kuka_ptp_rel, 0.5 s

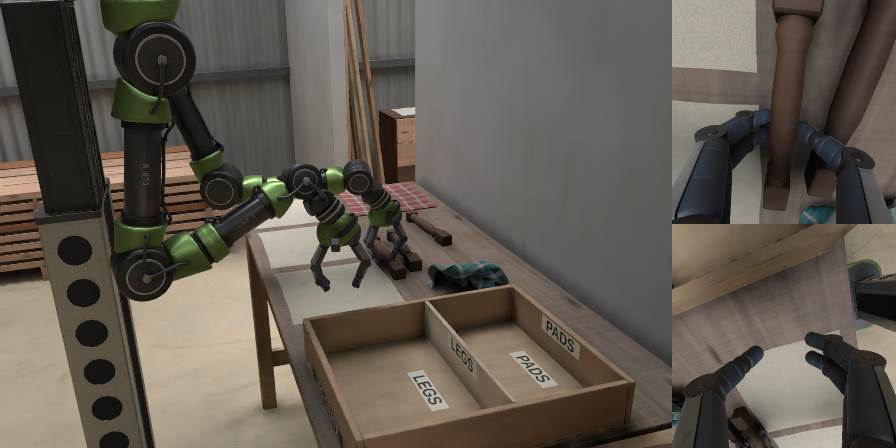R joints -11 -17 132 -17 -78 -156, 397 -192 113, 0 0 -100, -96 26 0, 46, tips 0 -32 146, 12 31 146, -12 31 146. L joints -13 13 85 -9 -58 -166, 604 113 21, 0 0 -100, 100 -3 0, 25, tips 0 21 145, 12 -21 147, -12 -21 147. Torso joints 704. Base. Camera 100 -1339 685, 23 91 -35, 96 -26 -4

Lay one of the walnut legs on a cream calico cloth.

R: GRIP(45.9)
L: PTP_REL {A1 -0.13, A2 -0.26, A3 2.27, A4 0.08, A5 -2.00, A6 -0.20}
L: GRIP(9.6)
L: SET_thumb({thumb_x 0.0, thumb_y -2.1, thumb_z -0.6})
L: SET_index({index_x 0.0, index_y 2.4, index_z -0.8})
L: SET_middle({middle_x 0.0, middle_y 2.2, middle_z -0.7})
